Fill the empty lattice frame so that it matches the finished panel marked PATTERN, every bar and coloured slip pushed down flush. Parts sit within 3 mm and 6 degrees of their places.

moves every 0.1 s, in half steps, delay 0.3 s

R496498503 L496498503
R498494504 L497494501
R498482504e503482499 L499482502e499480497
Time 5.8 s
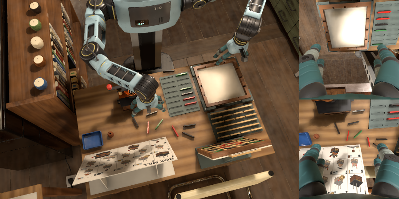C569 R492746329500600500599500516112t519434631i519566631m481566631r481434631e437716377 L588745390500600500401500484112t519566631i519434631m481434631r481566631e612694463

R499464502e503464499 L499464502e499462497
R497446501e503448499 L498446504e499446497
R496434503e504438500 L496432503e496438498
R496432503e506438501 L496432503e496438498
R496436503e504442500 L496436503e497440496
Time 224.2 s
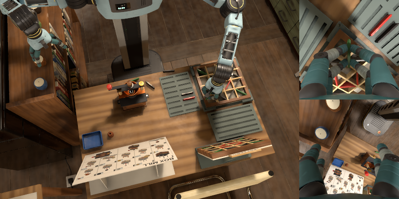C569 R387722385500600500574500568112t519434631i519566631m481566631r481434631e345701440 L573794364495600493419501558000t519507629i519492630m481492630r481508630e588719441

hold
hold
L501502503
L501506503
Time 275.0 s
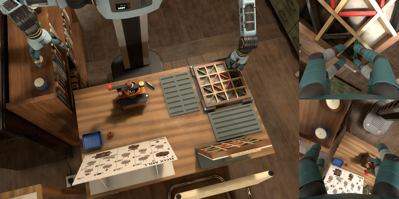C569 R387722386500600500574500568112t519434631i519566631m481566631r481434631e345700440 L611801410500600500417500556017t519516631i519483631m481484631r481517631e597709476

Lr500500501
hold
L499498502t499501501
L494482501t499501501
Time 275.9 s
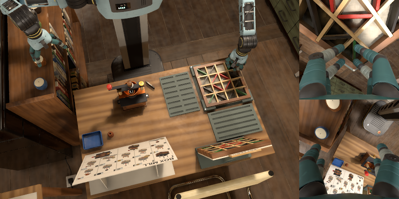C569 R387722385500600500574500568112t519434631i519566631m481566631r481434631e345701440 L608798410500600500418501558018t518517632i519483631m481483632r481517631e597708477

L329496468487570490500t500494498i500508498m500509497r500491497e502512462
L328498467484576492500t500502502i500498502m500496502r500504502e501512449
L328498467481582493500t500502501
L328498470480586495500m500494502r500506502
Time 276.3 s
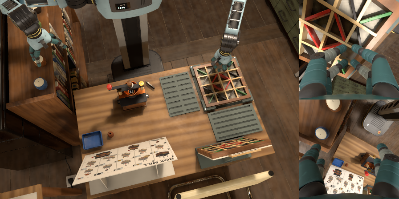C569 R387722385500600500574500568112t519434631i519566631m481566631r481434631e345701440 L582794404506600493442509581009t519512630i519488630m481490630r481510629e597708475

L328498470478588498500
L328498470477588500500
L328498470477586503500e476528408
L329498468478582505500e466528399
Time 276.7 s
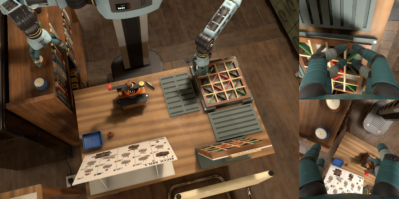C569 R387722385500600500574500568112t519434631i519566631m481566631r481434631e345701440 L554794398504598480486520597012t519514631i519486631m481486631r481514631e597711464

L329500468481580507500
L331500467483574508500
L332502468485566509500
L352512470488552509500e431534406
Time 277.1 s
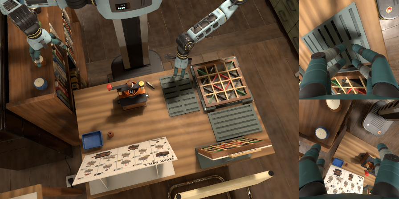C569 R387722385500600500574500568112t519434631i519566631m481566631r481434631e345701440 L529794393492595471526530592012t519514631i519486631m481486631r481514631e593715452

L386528479490538508500e438532429
L427536488494524506500
L464528494
L487518499
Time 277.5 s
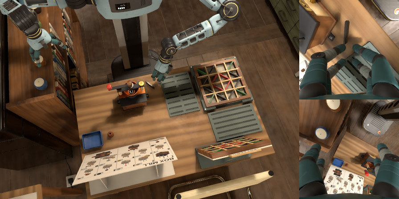C569 R387722385500600500574500568112t519434631i519566631m481566631r481434631e345701440 L503795387478592469554538575012t519514631i519486631m481486631r481514631e584721435

hold
hold
hold
hold
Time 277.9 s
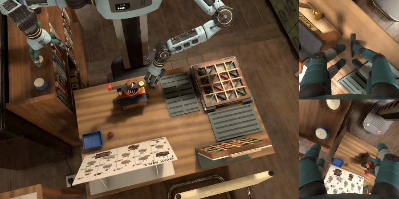C569 R387722385500600500574500568112t519434631i519566631m481566631r481434631e345701440 L496799386474591469559541570012t519514631i519486631m481486631r481514631e578724429

hold
L502498501
L501506498500502500500
L499520494501504498500
L499532494502506497500
L499536497
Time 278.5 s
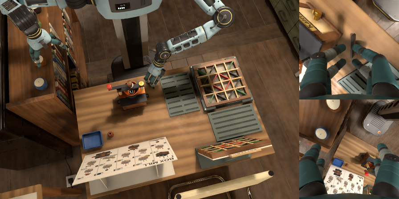C569 R387722385500600500574500568112t519434631i519566631m481566631r481434631e345701440 L496800386473591469559541569012t519514631i519486631m481486631r481514631e578724429

L500530500
L501522503
L502514501
hold
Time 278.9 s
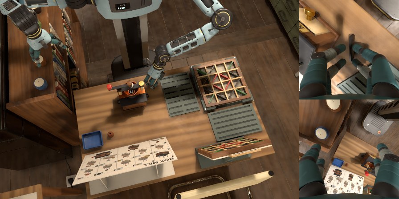C569 R387722385500600500574500568112t519434631i519566631m481566631r481434631e345701440 L495805385474592471562539568012t519514631i519486631m481486631r481514631e576727428

hold
hold
Lt500496500i500505500m500505500r500495500
hold
